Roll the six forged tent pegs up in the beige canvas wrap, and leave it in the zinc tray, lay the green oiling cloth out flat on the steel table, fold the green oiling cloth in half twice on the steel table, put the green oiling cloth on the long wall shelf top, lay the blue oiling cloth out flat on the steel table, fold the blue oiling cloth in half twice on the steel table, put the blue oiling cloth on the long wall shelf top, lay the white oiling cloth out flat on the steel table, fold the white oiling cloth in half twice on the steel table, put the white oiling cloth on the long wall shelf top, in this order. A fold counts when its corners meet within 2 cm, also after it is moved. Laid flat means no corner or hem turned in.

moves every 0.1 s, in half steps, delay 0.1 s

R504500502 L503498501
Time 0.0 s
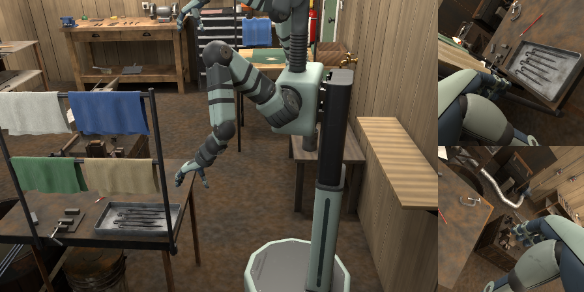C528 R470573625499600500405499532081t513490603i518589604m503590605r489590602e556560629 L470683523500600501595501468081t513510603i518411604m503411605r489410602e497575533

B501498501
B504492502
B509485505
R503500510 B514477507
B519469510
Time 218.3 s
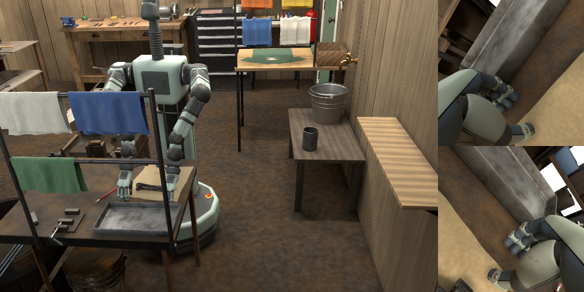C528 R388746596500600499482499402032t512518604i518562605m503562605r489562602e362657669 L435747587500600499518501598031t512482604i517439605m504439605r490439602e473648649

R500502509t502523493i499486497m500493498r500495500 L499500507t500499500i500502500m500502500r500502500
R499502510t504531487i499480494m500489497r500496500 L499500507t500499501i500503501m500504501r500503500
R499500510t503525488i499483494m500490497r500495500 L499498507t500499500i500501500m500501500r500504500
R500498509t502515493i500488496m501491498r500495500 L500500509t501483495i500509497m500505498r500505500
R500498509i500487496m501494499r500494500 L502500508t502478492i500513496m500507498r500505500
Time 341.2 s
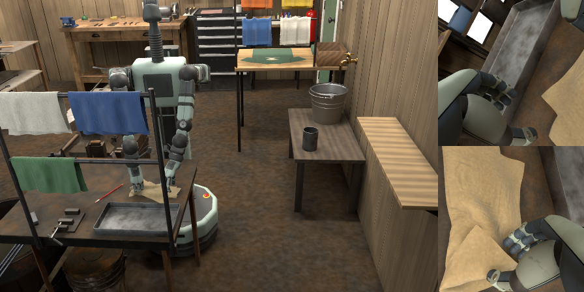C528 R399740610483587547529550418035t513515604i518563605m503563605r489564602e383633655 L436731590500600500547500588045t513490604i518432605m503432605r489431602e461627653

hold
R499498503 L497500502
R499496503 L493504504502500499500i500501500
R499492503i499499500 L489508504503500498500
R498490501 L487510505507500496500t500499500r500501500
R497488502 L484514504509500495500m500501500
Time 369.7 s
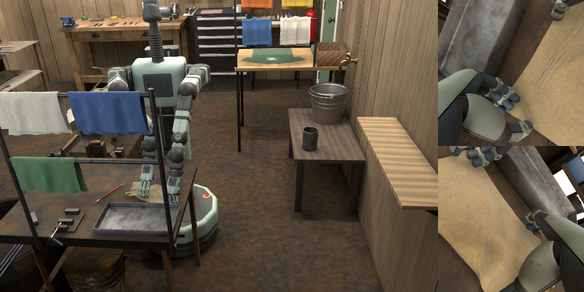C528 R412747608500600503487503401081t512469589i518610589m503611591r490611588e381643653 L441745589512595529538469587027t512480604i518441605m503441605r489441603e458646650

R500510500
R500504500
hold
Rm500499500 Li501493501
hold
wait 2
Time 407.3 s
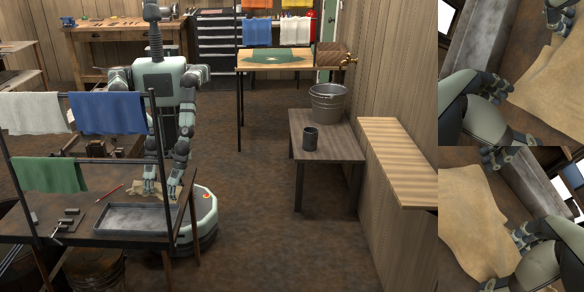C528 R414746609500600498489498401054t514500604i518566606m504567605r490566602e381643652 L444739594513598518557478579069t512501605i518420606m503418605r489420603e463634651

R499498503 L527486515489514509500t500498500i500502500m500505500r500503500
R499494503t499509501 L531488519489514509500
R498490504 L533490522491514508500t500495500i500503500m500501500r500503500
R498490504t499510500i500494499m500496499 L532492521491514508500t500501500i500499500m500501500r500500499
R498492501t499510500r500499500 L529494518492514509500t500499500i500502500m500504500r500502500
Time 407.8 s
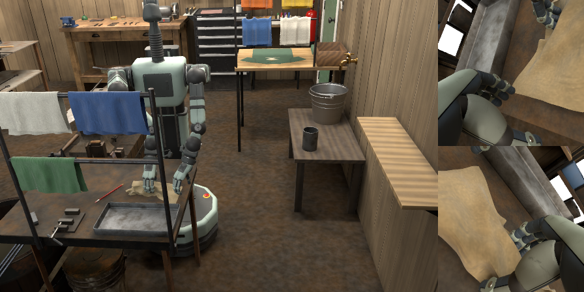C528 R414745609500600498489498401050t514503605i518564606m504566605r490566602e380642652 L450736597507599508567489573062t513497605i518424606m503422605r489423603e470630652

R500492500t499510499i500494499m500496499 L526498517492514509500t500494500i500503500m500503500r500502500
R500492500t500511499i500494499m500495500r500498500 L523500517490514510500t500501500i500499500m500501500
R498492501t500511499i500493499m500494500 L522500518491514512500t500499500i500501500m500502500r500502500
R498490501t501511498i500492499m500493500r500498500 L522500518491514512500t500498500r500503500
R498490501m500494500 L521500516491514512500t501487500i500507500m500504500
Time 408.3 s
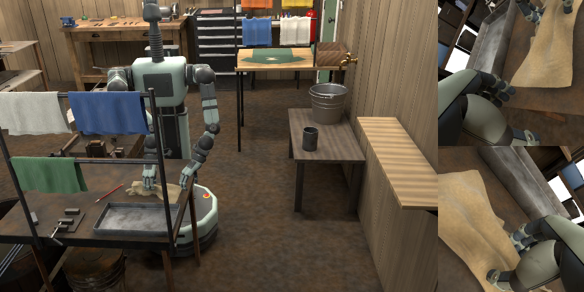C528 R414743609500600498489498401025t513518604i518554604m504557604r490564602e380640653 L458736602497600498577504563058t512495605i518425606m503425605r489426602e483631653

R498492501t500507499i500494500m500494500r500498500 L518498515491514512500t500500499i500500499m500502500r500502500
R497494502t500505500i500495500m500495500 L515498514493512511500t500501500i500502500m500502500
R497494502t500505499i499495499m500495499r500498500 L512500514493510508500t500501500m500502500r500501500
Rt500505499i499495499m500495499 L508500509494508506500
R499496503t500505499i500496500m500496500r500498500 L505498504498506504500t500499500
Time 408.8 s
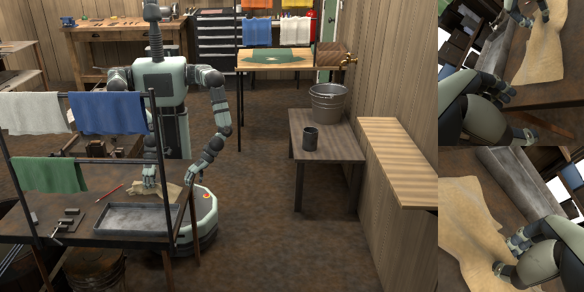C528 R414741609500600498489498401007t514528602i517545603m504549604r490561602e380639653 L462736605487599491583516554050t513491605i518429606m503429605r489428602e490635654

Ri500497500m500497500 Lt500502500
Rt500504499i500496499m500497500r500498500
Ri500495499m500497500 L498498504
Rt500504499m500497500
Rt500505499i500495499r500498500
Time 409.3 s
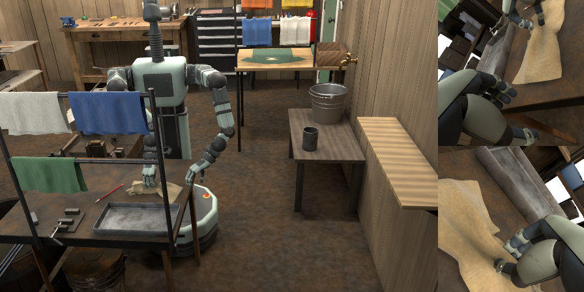C528 R414741609500600498489498401000t514530602i517542604m504544604r490559602e380639653 L463736605485599491584517552050t513492605i518429606m503430605r489428602e491636654

Rt500506498i499495498m500497499
Rt500507498i499494498
R497498502r500499500 L497498502
Rm500498500r500499500
Ri500494498
Rt500508498m500497500r500499500
Ri500493498
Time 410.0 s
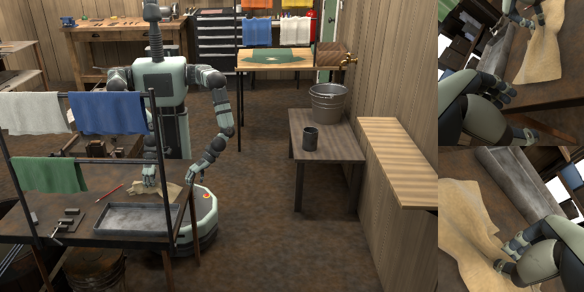C528 R414741609500600498489498401000t513529603i517541605m504541604r490556602e380639653 L462736605485599491584517552050t513492605i518429606m503430605r489428602e491636654

Rt501514495i499490496m500496498r500498499
Rt501516494i499489495m500495497
R498494501t501517494i498489495m501494498
R498490501m501495498
R498488501
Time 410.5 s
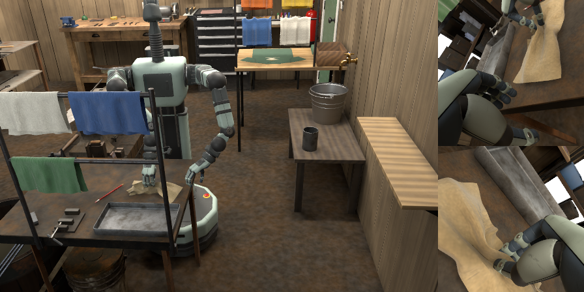C528 R414740609500600498489498401000t514530603i518541605m504539604r490554601e379639653 L462736605485599491584517552050t513492605i518429606m503430605r489428602e491636654

R498488501t501517494i497487494m500495498
R497488499
R497488499
R500490500t501518493m500494497
hold
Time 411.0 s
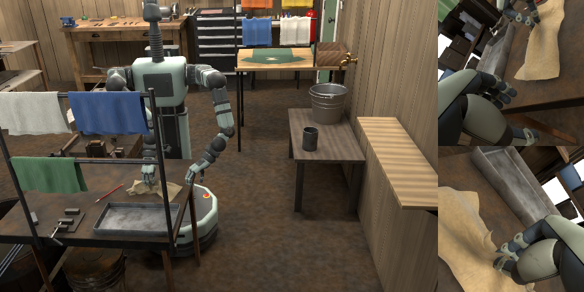C528 R414737609500600498489498401000t514530604i519540605m503538605r490554601e379636653 L462736605485599491584517552050t513492605i518429606m503430605r489428602e491636654

R498496501
R498496501
hold
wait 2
R498496501498500501500t501517494i497488494
R498494501496500500500t501515495i497489495m501496498
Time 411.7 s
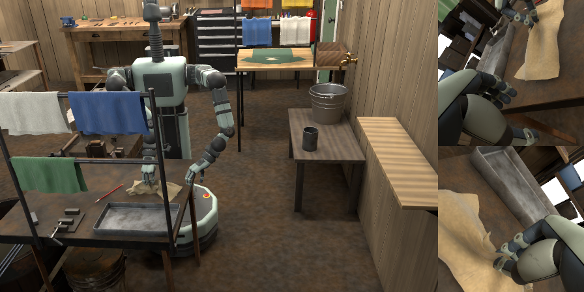C528 R414737608500600498489498401000t514530604i519540605m503537605r490554601e379636653 L462736605485599491584517552050t513492605i518429606m503430605r489428602e491636654

R497492499496500500500
R496490498496500500500t501514495i496490495
R498490497494500501500i495492496
R498490497494500501500t501513496
R498490497494500501500i499489496m502496498r500501501
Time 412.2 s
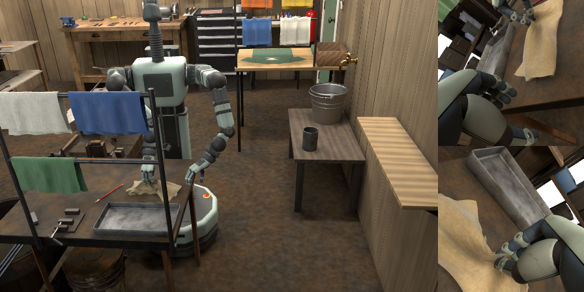C528 R414735607499600494489494401000t512531604i517541605m502538605r490554601e380635653 L462736605485599491584517552050t513492605i518429606m503430605r489428602e491636654

R499490498496500500500
R497492499496500500500t501512496
R497494499r500499500
R498496501497500499500
hold
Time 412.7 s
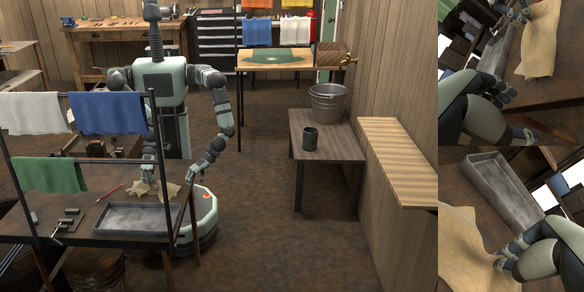C528 R414733606499600490489490401000t513531605i517541605m504538606r490555602e380634654 L462736605485599491584517552050t513492605i518429606m503430605r489428602e491636654

Rr500499500
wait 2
Rr500499500
R498498501t501515494i500489495
R497498499r500499500
R498498497497500499500r500499500
R497498495494500501500
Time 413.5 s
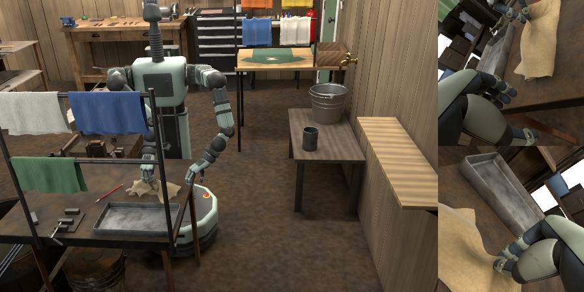C528 R414733606499599489489489401000t513529604i515540604m504537605r490552602e380634654 L462736605485599491584517552050t513492605i518429606m503430605r489428602e491636654

R498498492492500502500r500499500
R497498490491500500500
R496496489491500500500r500499500
R496496489491500500500
R499498489491500500500r500499500
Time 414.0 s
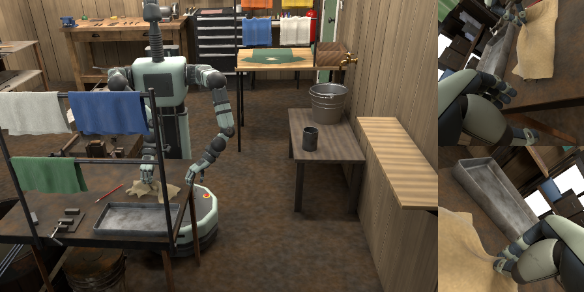C528 R413732602498598481489481402000t513529604i515539604m504537605r490551602e382635654 L462736605485599491584517552050t513492605i518429606m503430605r489428602e491636654

R497500490491500500500
R497498490491500500500r500499500
R497500490491500500500e498518497
R497502490491500500500r500499500e493522495
R497504490491500500500e494520497
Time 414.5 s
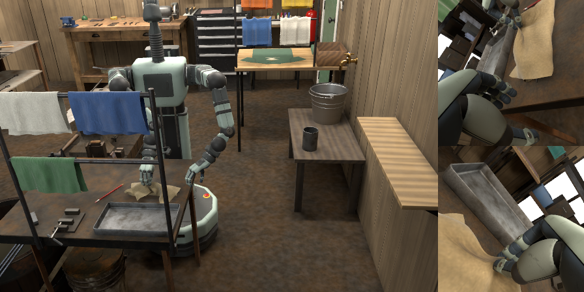C528 R413733599497597474490474404000t513529604i515539604m504537605r490550602e382638654 L462736605485599491584517552050t513492605i518429606m503430605r489428602e491636654

R498504492491500500500r500499500e500522496
R498506492491500500500e503520498
R498506492493500499500r500499500e503518498
R498510492493500499500
R496510493492500502500r500499500
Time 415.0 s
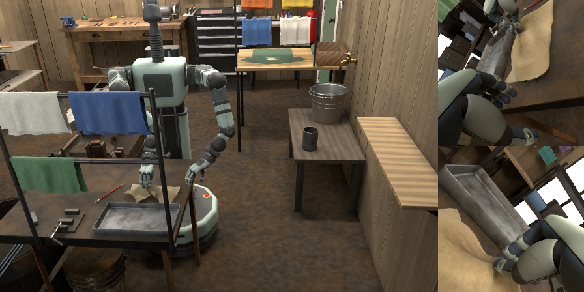C528 R413735596497595468490467406000t513529604i515539604m504537605r490549602e382642653 L462736605485599491584517552050t513492605i518429606m503430605r489428602e491636654

R497508495492500502500e498522501
R498506497r500499500e494520497
R498504497497500499500e491516496
R497502499497500499500e492512498
R498500501r500499500
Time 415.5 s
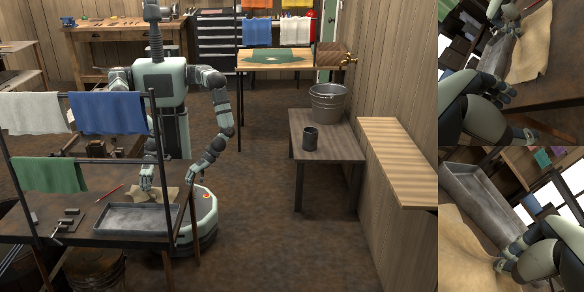C528 R413737594496593463490463408000t513529605i515539604m504537605r490548602e381647652 L462736605485599491584517552050t513492605i518429606m503430605r489428602e491636654

hold
hold
Rr500499500
hold
hold
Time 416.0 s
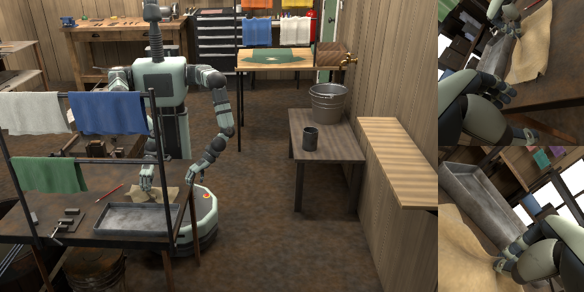C528 R413737594496593463490462408000t513529605i515539604m504537605r490546602e381648652 L462736605485599491584517552050t513492605i518429606m503430605r489428602e491636654

R498500501r500499499
R498502501
R498506501502500499500
R497510499
R496512498502500499500r499501500
R498512497504500500500
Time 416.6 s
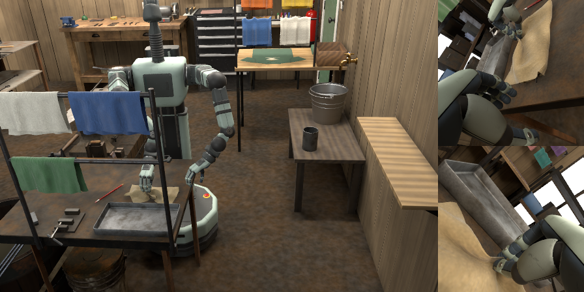C528 R412739594496593464490463408000t513529605i515539604m504537605r490545601e381649652 L462736605485599491584517552050t513492605i518429606m503430605r489428602e491636654

R498510497
R499506498502500499500
R498504501t501513496i502494498m499500499r500501501
R497500502t500509499i502500500m499505500r500500501
Rt500501500i502510502m499512501r500503501
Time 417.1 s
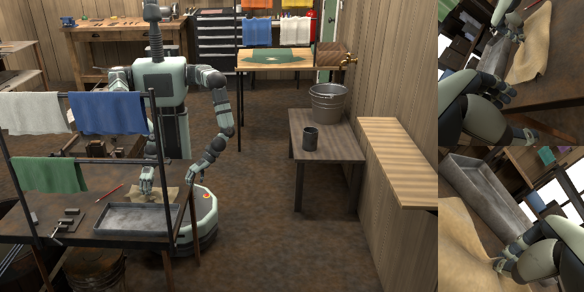C528 R413741593496594466490466407000t513529605i517540605m504538605r489547602e381650652 L462736605485599491584517552050t513492605i518429606m503430605r489428602e491636654

R498498501500500500500i500510500m500512500
Rt500499499i500511500
Ri500506499m500503500
Ri500502500
Rt500498500i500501500m500501500r500502500
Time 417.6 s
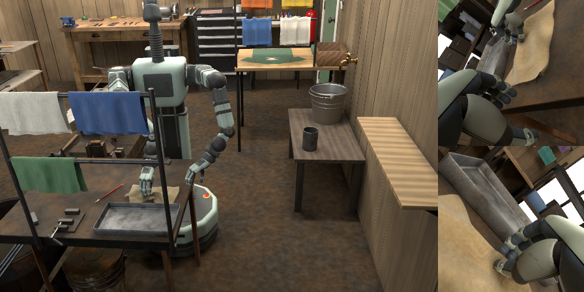C528 R412741593496594466490466407008t513529604i518551605m503550605r489549602e381650652 L462736605485599491584517552050t513492605i518429606m503430605r489428602e491636654

R498498504
Rt500498500m500502500r500503500
Rt500497500i500502500m500503500r500503500
Rm500502500
R499496503503500501500t500496500i500504500m500504500r500504500
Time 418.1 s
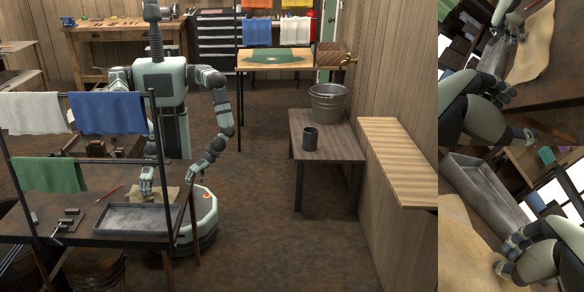C528 R412741593496594466490466407014t513526604i518552605m503553605r489553602e381650652 L462736605485599491584517552050t513492605i518429606m503430605r489428602e491636654

R499494503506500499500t500498500i500502500m500502500r500502500
R499488503506500499500t500495500i500505500m500505500r500504500
R498484505506500499500t500498500i500502500m500502500r500502500
R499482507508500498500t500495500i500505500m500504500r500505500
R499484507509500500500t500498500i500502500m500501500r500502500
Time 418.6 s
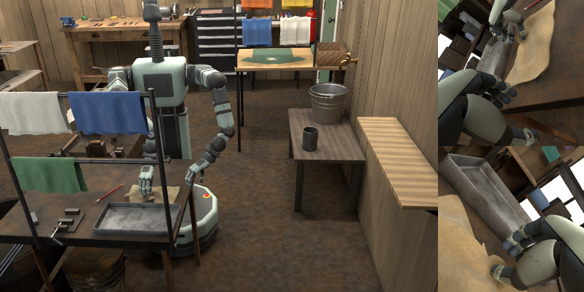C528 R413739594497596471489471405023t512522604i518557605m503557605r489557602e379646652 L462736605485599491584517552050t513492605i518429606m503430605r489428602e491636654

R498486505507500501500t500495500i500504500m500504500r500504500
R498490508507500501500t500498500i500501500m500502500r500501500
R499492507508500498500t500496500i500504500m500505500r500504500
R499494507508500498500t500499500i500502500m500502500r500502500
R499496507508500498500t500496500i500504500m500504500r500505500
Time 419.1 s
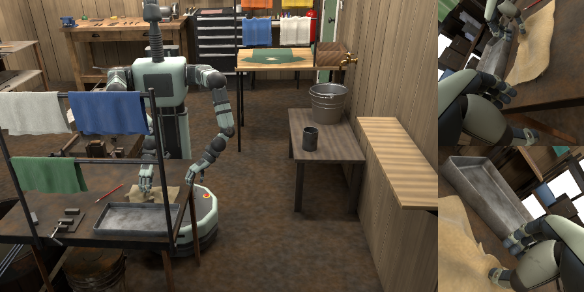C528 R413736595497597477489477403031t512517604i518561605m503561605r489562602e378643652 L462736605485599491584517552050t513492605i518429606m503430605r489428602e491636654

R498496508509500500500t500498500i500501500m500501500r500501500
R498496508509500500500t500495500i500504500m500504500r500504500
R499494507506500499500t501498500i500501500m500501500r500501500
R499496507506500499500t501496500i500504500m500504500r500504500
R499496510508500498500t500499500i500501500m500501500r500501500
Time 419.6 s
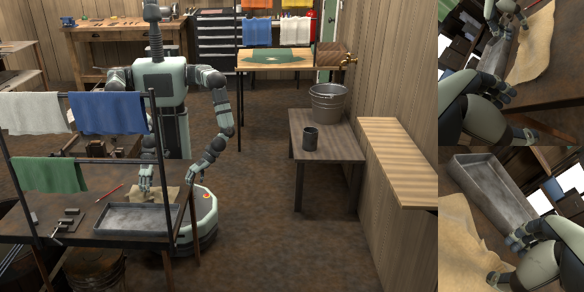C528 R413736597499599485489485402041t513513604i518566605m503566605r489566602e377641652 L462736605485599491584517552050t513492605i518429606m503430605r489428602e491636654

R499496510509500500500t500496500i500504500m500504500r500504500
R499496510509500500500t500499500i500501500m500501500r500501500
R499498510507500501500t500496500i500504500m500504500r500504500
R499498510506500499500t500499500i500501500m500501500r500501500
R500498512508500498500t500496500i500504500m500504500r500504500
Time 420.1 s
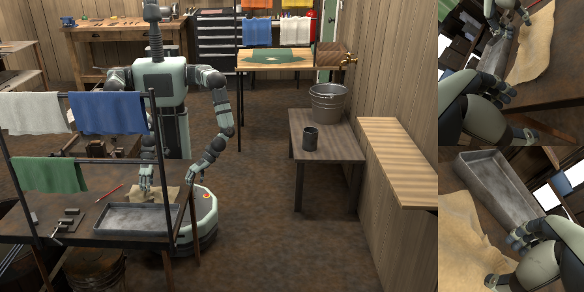C528 R413735599499600493489493401049t513509604i518570605m503570605r489571602e376640652 L462736605485599491584517552050t513492605i518429606m503430605r489428602e491636654

R500496512508500498500t500499500i500501500m500501500r500501500
R499496510506500499500t500496500i500504500m500504500r500504500
R498498508506500499500t500499500i500501500m500501500r500501500
R499500507504500500500t500496500i500504500m500504500r500504500
R498498505503500501500t500493500i500506500m500506500r501506500
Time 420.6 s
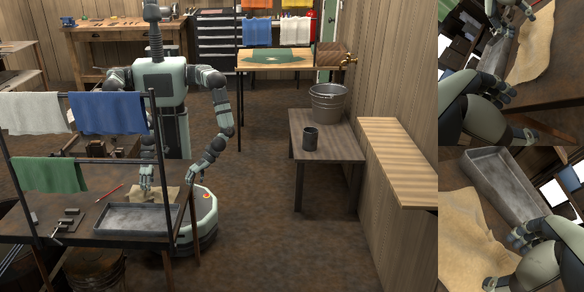C528 R413735602500600499489499401055t512506604i518573605m503573605r489574602e374639652 L462736605485599491584517552050t513492605i518429606m503430605r489428602e491636654

Rt500490500i500509500m500509500r501509500
Rt500489500i500510500m500510500r500510500
Rt500491499m500509500r500509500
Ri500505499
hold
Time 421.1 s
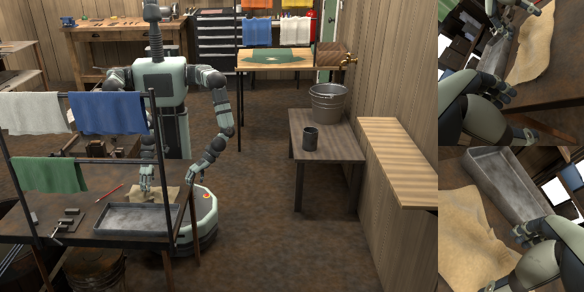C528 R413735602500600500489500401081t512492604i518586605m503587606r490587603e375638652 L462736605485599491584517552050t513492605i518429606m503430605r489428602e491636654

hold
R500500500502500499500
R498500497504500500500m500501500
R497498495508500498500
R497498490511500499500t500499500r500501500
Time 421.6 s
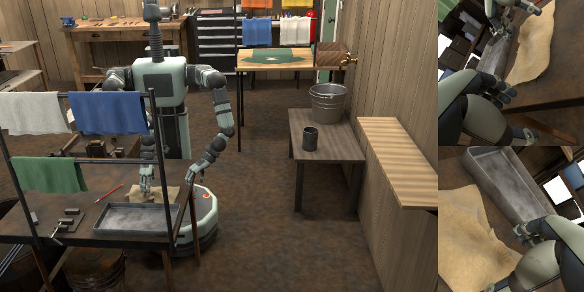C528 R413735601500600502489502401081t512491603i518588605m503588606r490589603e375639652 L462736605485599491584517552050t513492605i518429606m503430605r489428602e491636654

R498500488513500499500
R498504488515500498500i500501500
R499504489517500497500
R497504490517500497500
R496504493515500498500
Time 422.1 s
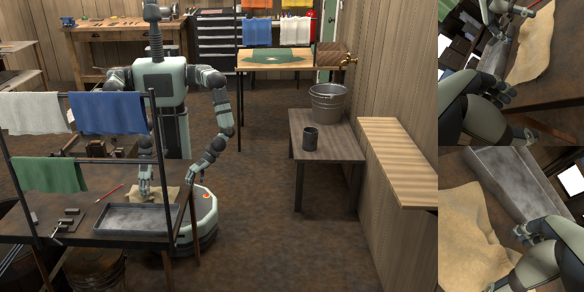C528 R413736598502598518489518402081t512490603i518588605m503589606r490590603e375642651 L462736605485599491584517552050t513492605i518429606m503430605r489428602e491636654

R496504493515500498500
R497506495513500499500
R498508497512500498500
R499510498510500497500
R497514499508500498500
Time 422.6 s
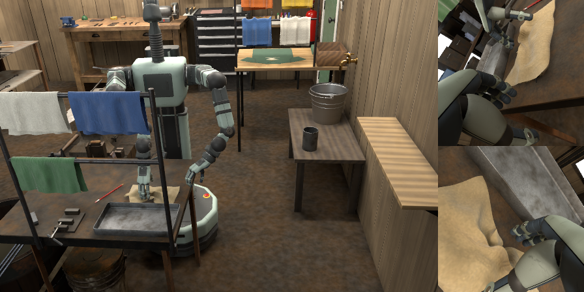C528 R413738597504595530489530405081t512490603i518588605m503589606r490590603e378646652 L462736605485599491584517552050t513492605i518429606m503430605r489428602e491636654

R497516499507500501500
R497514499506500499500
R499512503504500500500
R498508504
R499504510
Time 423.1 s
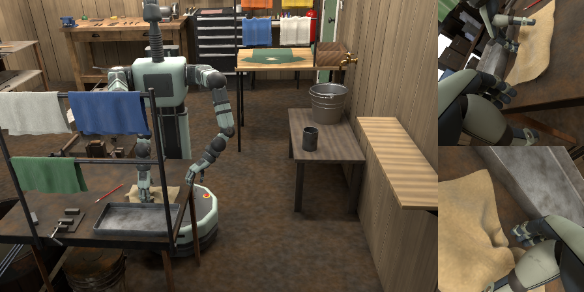C528 R413742596504594535489535407081t512490603i518588605m503589605r490590603e380651652 L462736605485599491584517552050t513492605i518429606m503430605r489428602e491636654

R498502517497500499500m501501500
R499504523496500500500
R500504525496500500500
R501502527496500500500
R499504523496500500500
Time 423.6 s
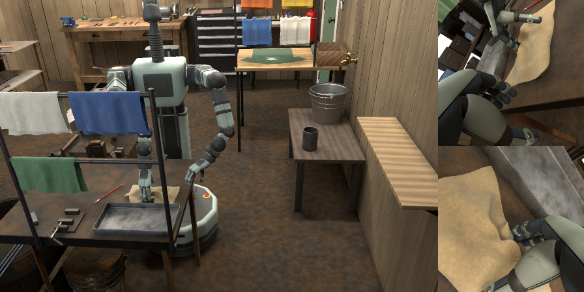C528 R413743601503595530489530405081t512490603i518588605m504591605r490590603e377647651 L462736605485599491584517552050t513492605i518429606m503430605r489428602e491636654

R499504519491500500500
R499506519487500501500
R500508516484500500500m499498500
R499508514482500501500e492508498
R500510512480500502500
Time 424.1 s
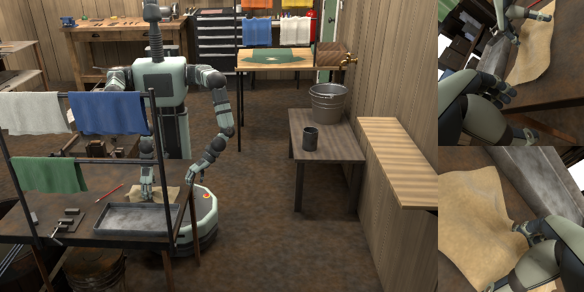C528 R414744604502598517489518402081t512490603i518588605m503590605r490590603e375646651 L462736605485599491584517552050t513492605i518429606m503430605r489428602e491636654

R499510510482500501500m500498501
R499508510485500502500
R499508507488500502500
R498508505489500501500
R498506505491500500500
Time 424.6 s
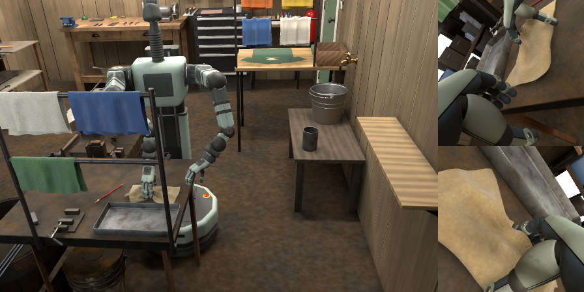C528 R414746604500600503489503401081t512490603i518588605m503589605r490590603e376647651 L462736605485599491584517552050t513492605i518429606m503430605r489428602e491636654

hold
R498504504497500499500
hold
hold
hold
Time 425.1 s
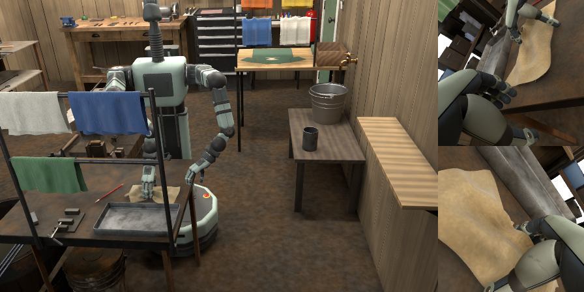C528 R414746605500600499489499401081t512490603i518588605m503589605r490590603e376648651 L462736605485599491584517552050t513492605i518429606m503430605r489428602e491636654

hold
Rt500501500i500499500m500498500r500499500
Rt500502500m500499500r500496500
Rt500510503i500493502m500495501r500493500
R498502505t501516504i500491502m500492501r500492500
Rt500503500i500503499m500498500r500501500
Rt500498499i500503498m500496500r500500499
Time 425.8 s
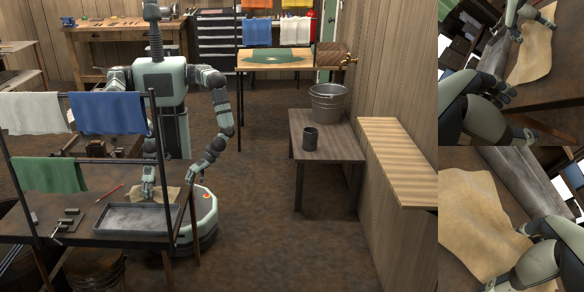C528 R414746604500600499489499401071t512500606i518579607m503586605r490582602e376648651 L462736605485599491584517552050t513492605i518429606m503430605r489428602e491636654

R498504505t500499500m500499500r500498500
R498504505500500500500t501520501i499492501m500492501r500496500
Rt502539497i499482501m500486500
R498504508t503545493i499479501m500485500
Rt503540491i500483499m500490500r500498500 L498500501
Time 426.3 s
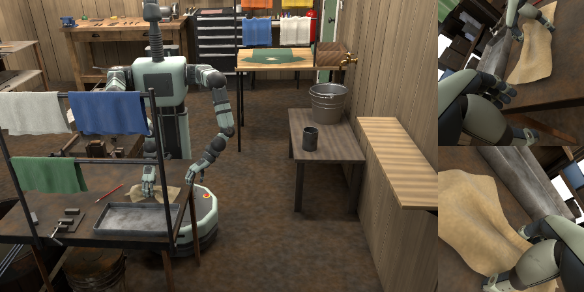C528 R414746605500600499489499401056t512508606i517574608m503577605r490581602e376648651 L462736605485599491584517552050t513492605i518429606m503430605r489428602e491636654

Rt503539490i500481498m501491499r500497500
R498506504498500501500
Ri499481498
R498506504500500500500t503537489i499479498m500489500r500497500
Rt503537489i499479498r500496500
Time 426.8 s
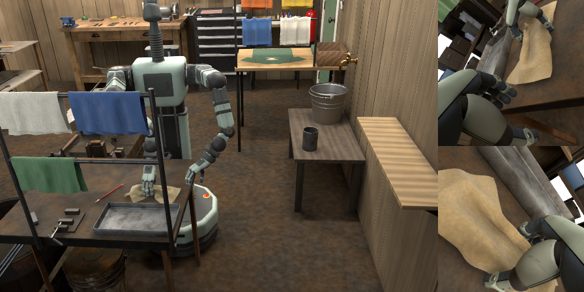C528 R414746606500600498489498401054t513510606i517575607m504579605r490580602e376647651 L462736605485599491584517552050t513492605i518429606m503430605r489428602e491636654

Rt503538488i499478497m500487499r500495500
Rt504542484i500471494m500479497r500493500
R498506504
Rt503530484i500474492m500480496r500493500
Rt501511495i499485496m500489499r500495500
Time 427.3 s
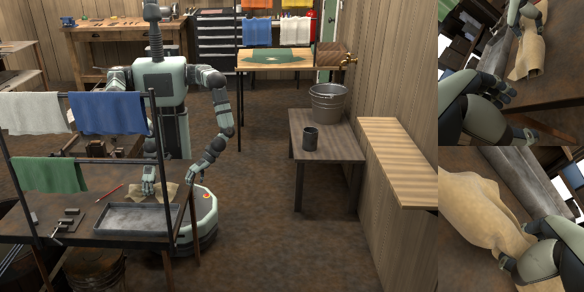C528 R414747606500600498489498401008t515539598i518557604m503561603r490574602e376648651 L462736605485599491584517552050t513492605i518429606m503430605r489428602e491636654

Rt500504500i499489498m500492500r500496500
Rt499499502i500493499m500495500
Rt499497502i500495499m500497500r500498500
Rt499490503i500502500m500502500r500496500
Rt499483503i500507501m500505501r500495500
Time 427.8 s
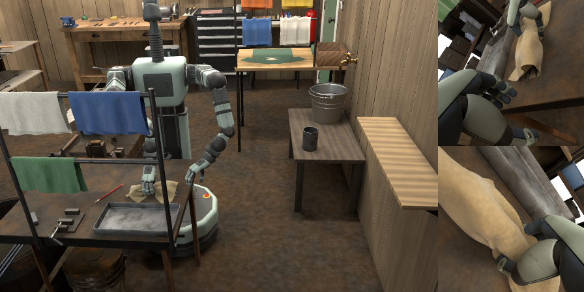C528 R414747606500600498489498401012t514532602i517556604m503558604r490567602e376648651 L462736605485599491584517552050t513492605i518429606m503430605r489428602e491636654

Rt499483503i500508501m500506501
Rt499485502i501508501m500505501
Rt499488501i501505501m501504501
Rt499488500m501502500r500499500
Ri500499500
